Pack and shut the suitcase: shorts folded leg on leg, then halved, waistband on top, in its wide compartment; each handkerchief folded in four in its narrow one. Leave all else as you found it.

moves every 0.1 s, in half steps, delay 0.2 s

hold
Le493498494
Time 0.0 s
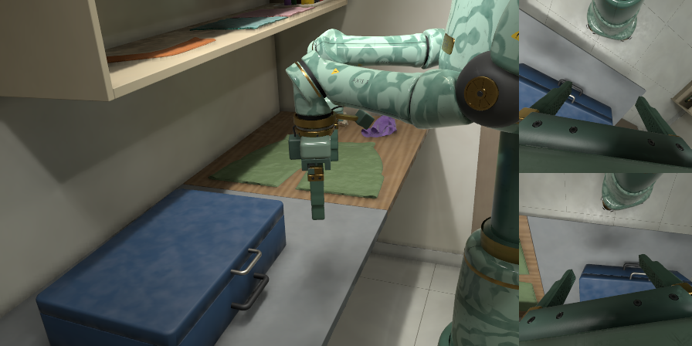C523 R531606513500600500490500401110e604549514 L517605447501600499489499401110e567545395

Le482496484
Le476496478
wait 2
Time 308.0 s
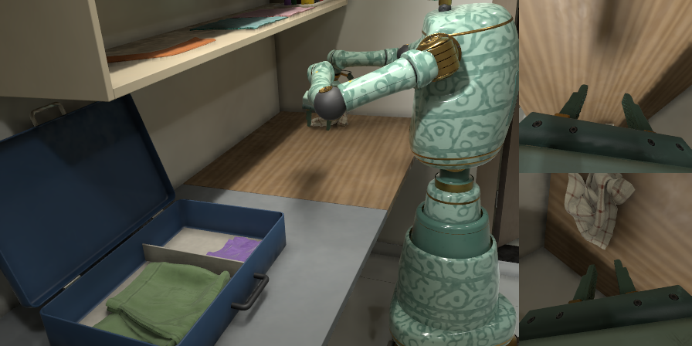C523 R554657797469589535545546423031e643610777 L539647678496594535408483536060e540600586

R493514508515466489500
R493514508515466489500
R493514508514466487500
R493514508514468487500
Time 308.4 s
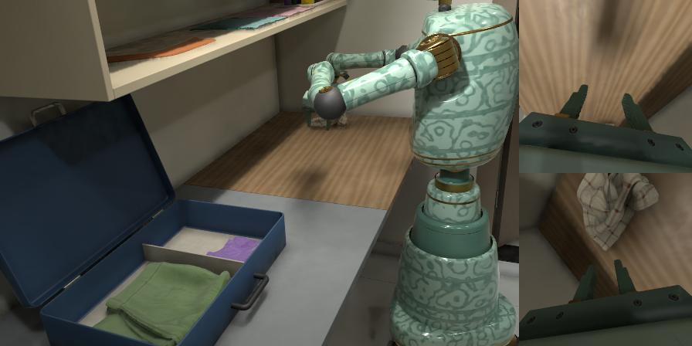C523 R552660798469588536565547440031e642610776 L539647678496594535408483536060e540600586

R493516508515468489500
R494516507515466489500
R494514507514466487500
R493516508514466487500
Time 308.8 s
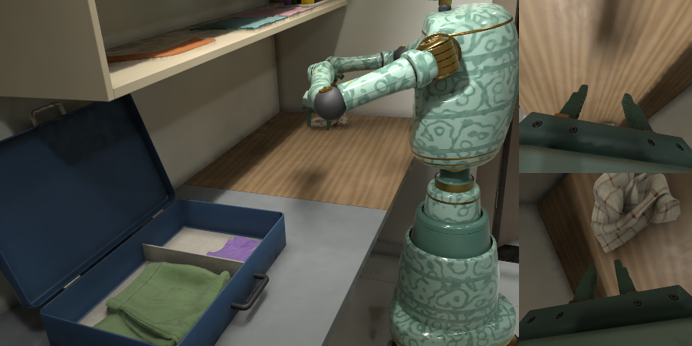C523 R550664800469588537581545463031e640611775 L539647678496594535408483536060e540600586

R492516506514466487500
R493516508514468487500
R495516509516468486500
R494518507514468487500
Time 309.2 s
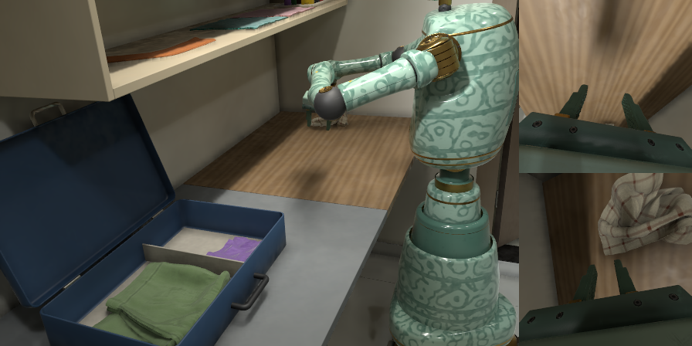C523 R549667802468587538592538489031e638611775 L539647678496594535408483536060e540600586

R493518508514466487500
R493516508516466486500
R493516508516468486500
R494520507514468487500
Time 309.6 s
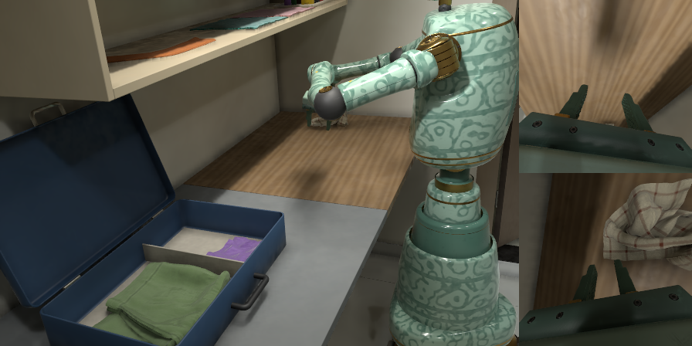C523 R547671804468586539595528516031e636612774 L539647678496594535408483536060e540600586

R494520507514466487500
R494518507516466486500
R493518508516468486500
R493518508516468486500
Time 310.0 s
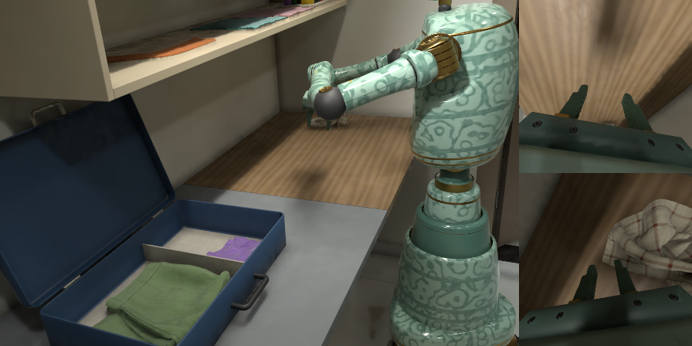C523 R546676806468586540590514542031e633612772 L539647678496594535408483536060e540600586

R494518505514470487500
R497510504507482492500
hold
R500498500500498500500
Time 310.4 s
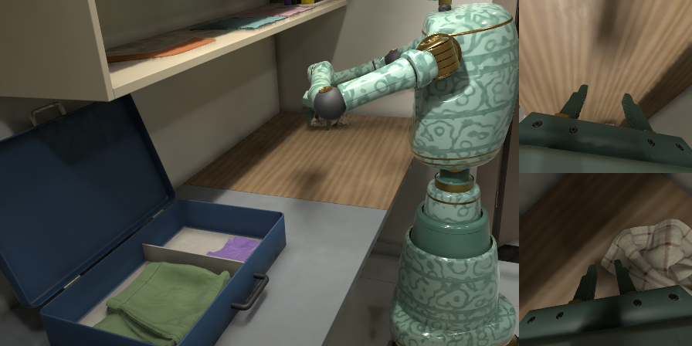C523 R544680807467585542579500561031e631613771 L539647678496594535408483536060e540600586

hold
R502500499
R500502500
R494518507
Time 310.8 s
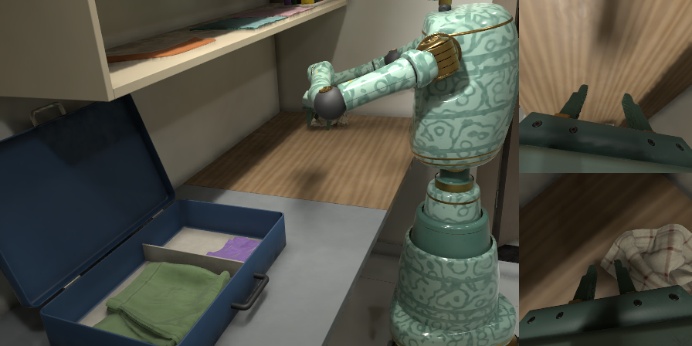C523 R544680807467585541578500563031e631613771 L539647678496594535408483536060e540600586

R489532514
R492532511
R497522504
hold
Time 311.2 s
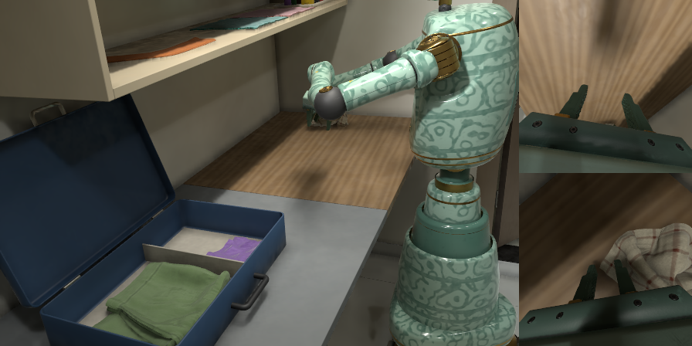C523 R542685809467585541578500562031e626614768 L539647678496594535408483536060e540600586

hold
hold
hold
hold
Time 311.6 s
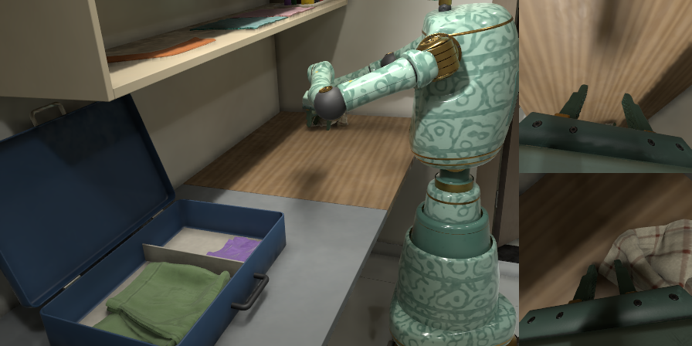C523 R542687809467585541578500562031e626615767 L539647678496594535408483536060e540600586

R500500500
hold
R500502500
hold
R501502502
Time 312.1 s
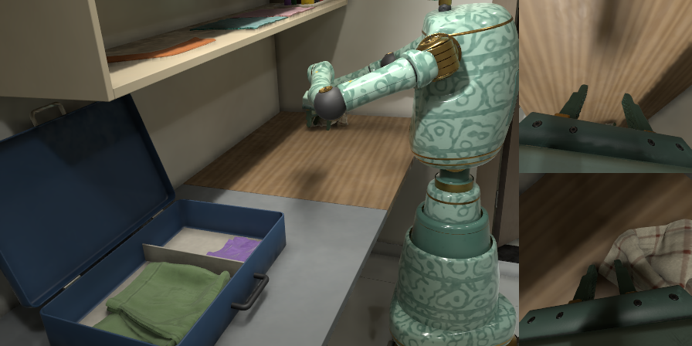C523 R542687809467585541578500562031e626615767 L539647678496594535408483536060e540600586

hold
hold
R499500498
hold
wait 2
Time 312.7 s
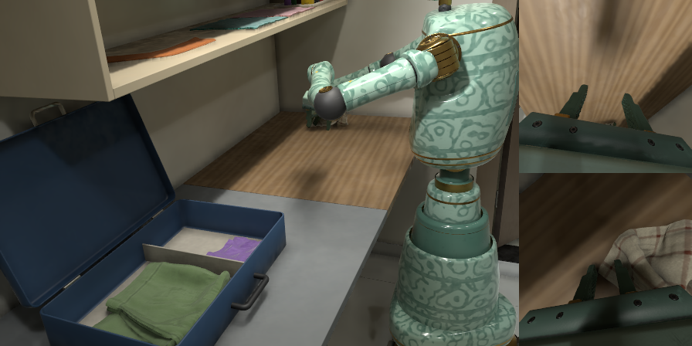C523 R542688810467585541578500562031e625615766 L539647678496594535408483536060e540600586

R500500500
hold
R500502500
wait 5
R500502500500502500490
R500502500500502500490
R500502500500500500490
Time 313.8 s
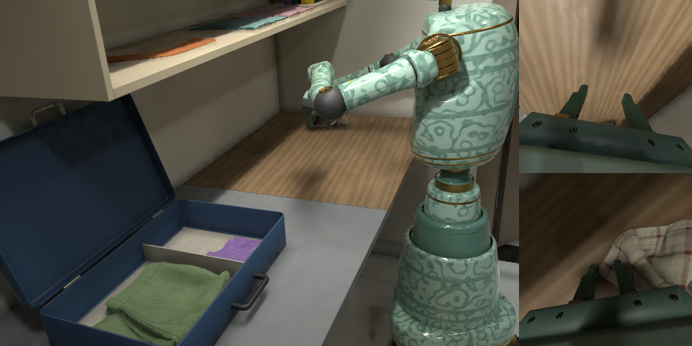C523 R542688810467585542578500562021e625615766 L539647678496594535408483536060e540600586

R501502502500500500490
hold
hold
R502502499
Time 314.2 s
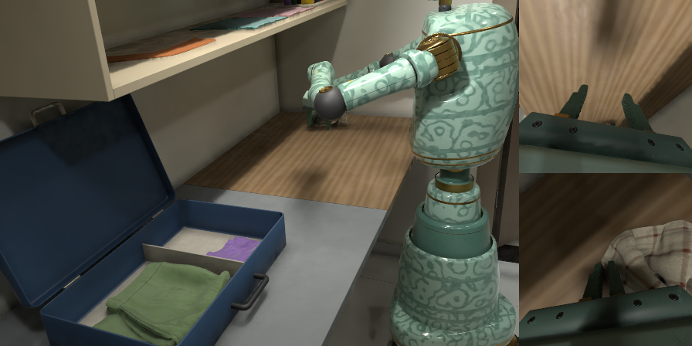C523 R542688810467585542579500562011e624615766 L539647678496594535408483536060e540600586

R502500499
R502500499500500500494
R500500500500500500494
hold
hold
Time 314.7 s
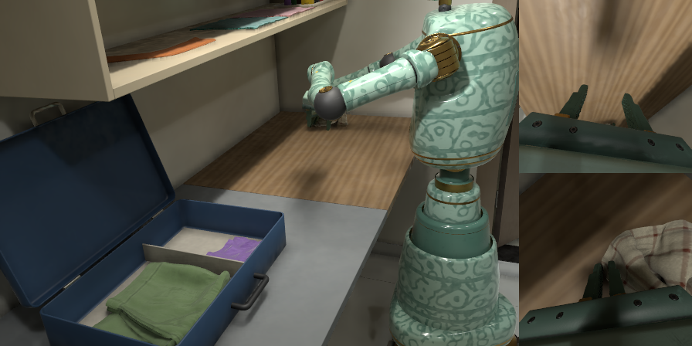C523 R542688810467585542579500562002e625615766 L539647678496594535408483536060e540600586

hold
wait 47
R504480498497504499500 L502498499502500499476
R505458496494508501500 L504496498505500497500
R506446490491510500500 L505494496506502495500
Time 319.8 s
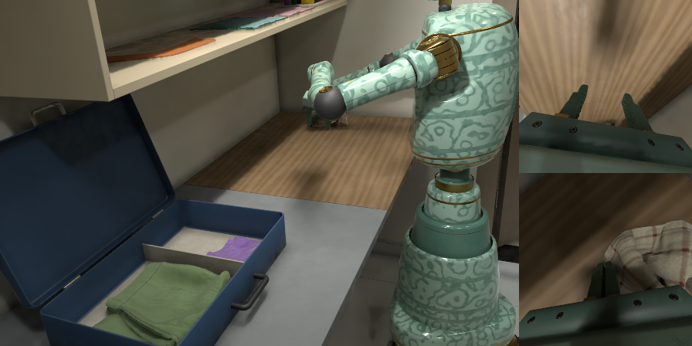C523 R542687810468585542579500562002e625615767 L539647678496594535408483536060e540600586

R510446484491512500500 L506494495506502495500
R513446476493512499500 L505494496506500495500
R519446469490514498500 L507494497509500496500
R525446459490514498500 L507492497509502496500
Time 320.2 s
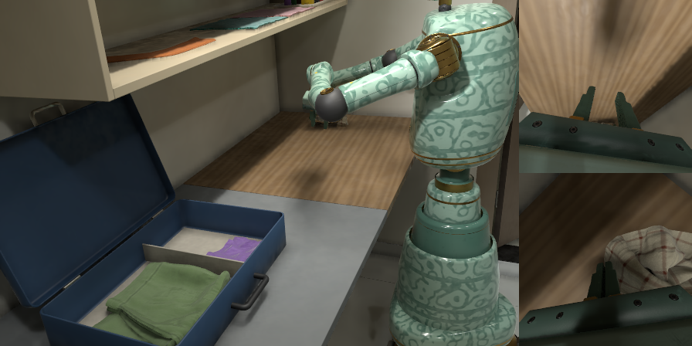C523 R544676807471587540583503555002e630611771 L540646677500592539408485536036e541601583

R529446453490514498500 L506492495508502494500
R529446449489516496500 L506492495508502494500
R528448447488516497500 L506492495510502493500
R529450444488516497500 L506492495510502493500
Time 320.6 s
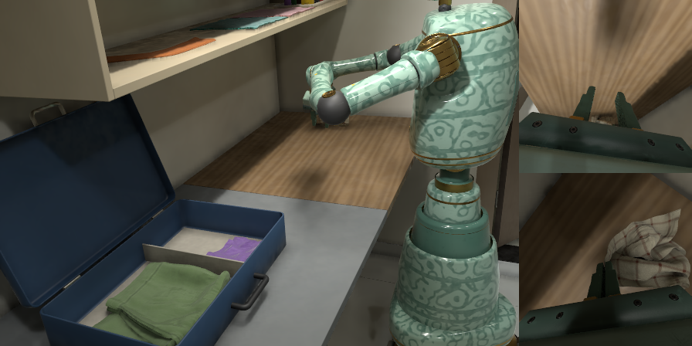C523 R549665798475590536589506546002e635607775 L541644676504589545408486536036e542602579

R530450442488518497500 L508494494510500493500
R529452435488518497500 L508492494510500493500
R528452433488518497500 L506492495510502493500
R528452429488518497500 L506492495510502493500
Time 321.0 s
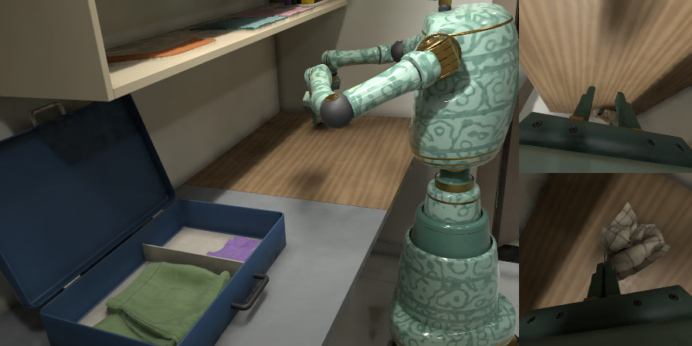C523 R556653784481593531594508532002e638604778 L542643675510585552407489536036e544603575

R527452427486520498500 L506492495510502493500
R527452425486520498500 L508492494510502493500
R527450427487518495500 L508492494510502493500
R526448428487518495500 L508492494510502493500
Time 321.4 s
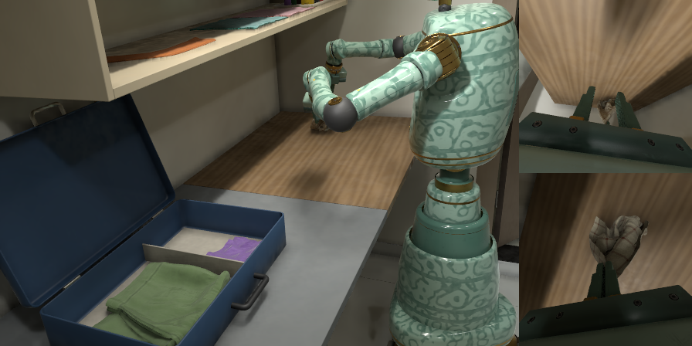C523 R561644771485596525597510520002e638599779 L544641674514581557407491536036e545604571

R522446430486520498500 L509492496510502493500
R522444430486520498500 L509490496510502493500
R522444430487518495500 L508492494510502493500
R521444432487518495500 L508492494512500492500
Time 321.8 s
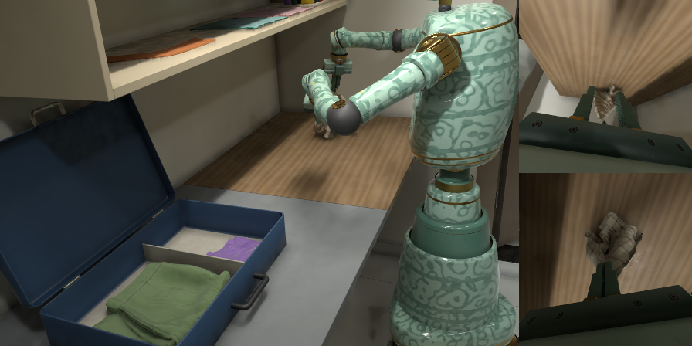C523 R565633756489598518599510506002e634591780 L545640673519576563407493537036e547606567

R519442433486518498500 L506492495512500492500
R515442433486518498500 L506492495510502493500
R511442435488518497500 L506492495508502494500
R507442439488518497500 L506492495508502494500
